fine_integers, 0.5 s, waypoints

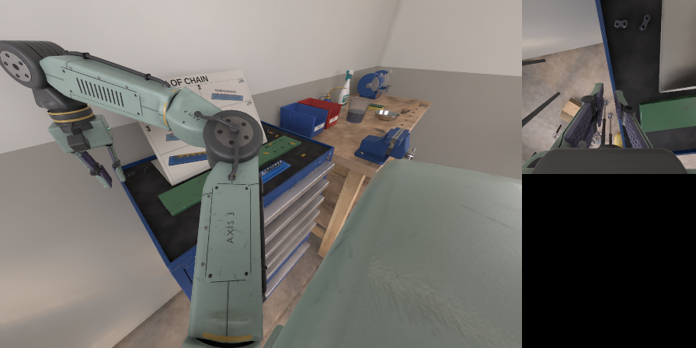R 733 -84 76, 0 1 -100, -27 -96 -1, 18. Base. Head -49 37. Camera 213 -66 353, 52 -60 -60, -76 -65 0
73313,-8408,7588,-31069,4193,90,1767,0,0,0,-8589,6484

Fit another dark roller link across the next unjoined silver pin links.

77672,-10443,6957,-28065,14136,16,1769,-13,-16,0,-8572,6484
